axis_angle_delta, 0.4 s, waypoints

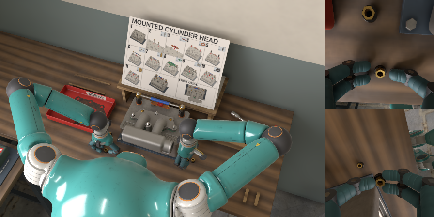R 325 -159 100, 1 0 -100, -92 38 0, 9, tips 0 -15 129, 12 12 131, -12 11 131. L 331 193 2, 0 0 -100, -8 -100 0, 27, tips 0 23 129, 12 -22 131, -12 -22 131. Base. Camera -427 -299 1531, 55 17 -82, 27 -96 -2

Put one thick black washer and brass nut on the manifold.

right position: 4.2 3.0 7.6; rotation: -0.01 0.00 1.00 24.6; gripper: 0.0; thumb: 0.0 0.7 -0.3; index: 0.0 -0.6 -0.3; middle: 0.0 -0.5 -0.2
left position: 0.0 0.0 0.0; gripper: 2.7; thumb: 0.0 0.0 0.0; index: 0.0 0.0 0.0; middle: 0.0 0.0 0.0
base: 0.0 0.0 0.0
